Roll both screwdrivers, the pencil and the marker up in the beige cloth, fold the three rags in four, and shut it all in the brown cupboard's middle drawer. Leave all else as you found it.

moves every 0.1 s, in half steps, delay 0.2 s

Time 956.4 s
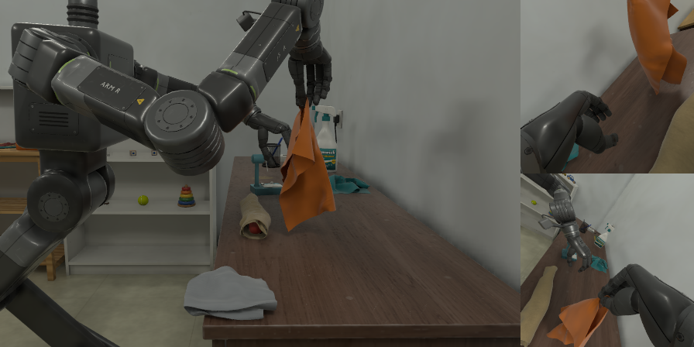C510 R527505475507597524527475593000t514543624i524549625m504549626r487547621l472549609e478516402 L519545527523597491409525534034t515478625i521428626m504429626r487428622l473426609e457507615

hold
hold
hold
hold
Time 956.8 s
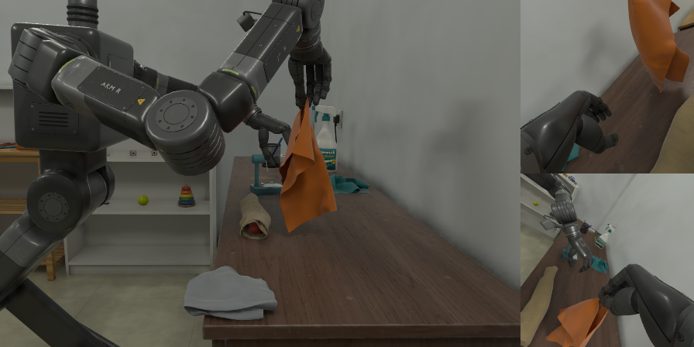C510 R527505475507597524527475593000t514543624i524549625m504549626r487547621l472549609e478516402 L519545527523597491409525534034t515478625i521428626m504429626r487428622l473426609e457507615

hold
hold
R497498497 L499498498
L499498496
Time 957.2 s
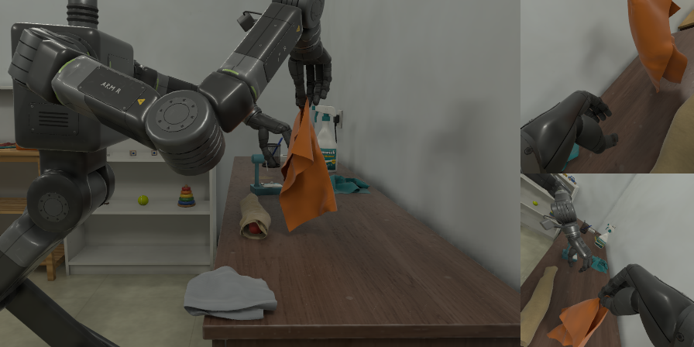C510 R527505475507597524527475593000t514543624i524549625m504549626r487547621l472549609e478516402 L519545527523597491409525534034t515478625i521428626m504429626r487428622l473426609e457507615

hold
L498498499
hold
hold
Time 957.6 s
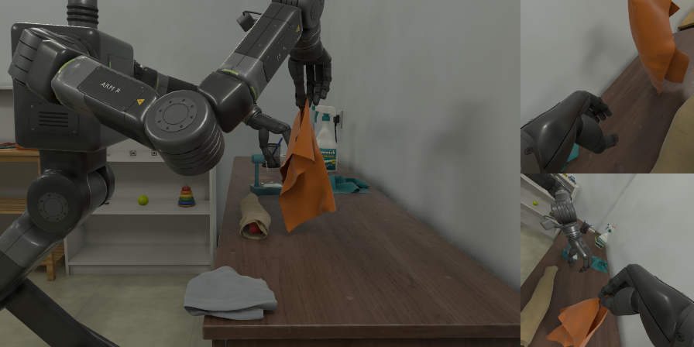C510 R527505475507597524527475593000t514543624i524549625m504549626r487547621l472549609e478516401 L519545527523597491409525534034t515478625i521428626m504429626r487428622l473426609e458507614

hold
hold
hold
hold
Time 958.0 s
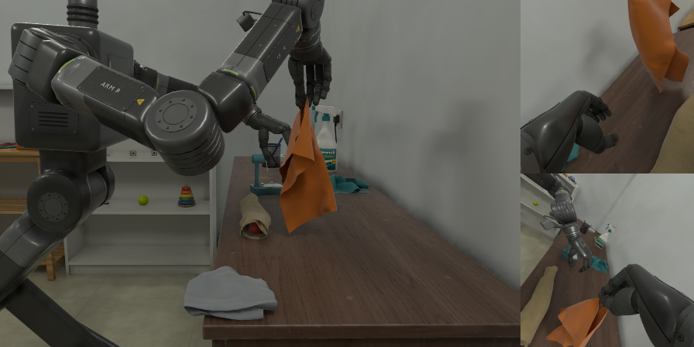C510 R527505475507597524527475593000t514543624i524549625m504549626r487547621l472549609e478516401 L519545527523597491409525534034t515478625i521428626m504429626r487428622l473426609e458507614

hold
hold
hold
hold
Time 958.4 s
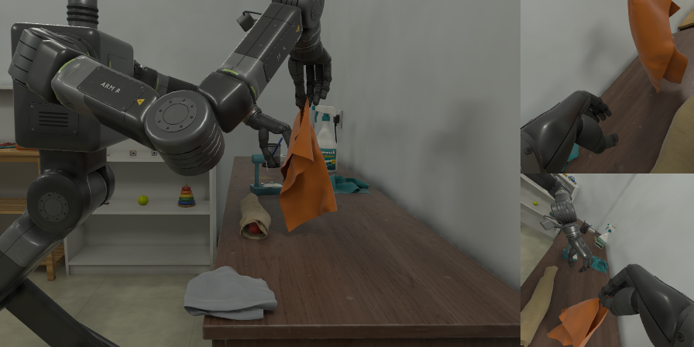C510 R527505475507597524527475593000t514543624i524549625m504549626r487547621l472549609e478516401 L519545527523597491409525534034t515478625i521428626m504429626r487428622l473426609e458507614

hold
hold
hold
hold
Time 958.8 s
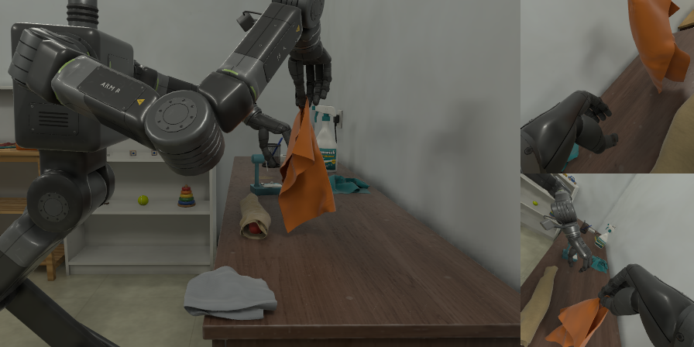C510 R527505475507597524527475593000t514543624i524549625m504549626r487547621l472549609e478516401 L519545527523597491409525534034t515478625i521428626m504429626r487428622l473426609e458507614

hold
hold
hold
hold
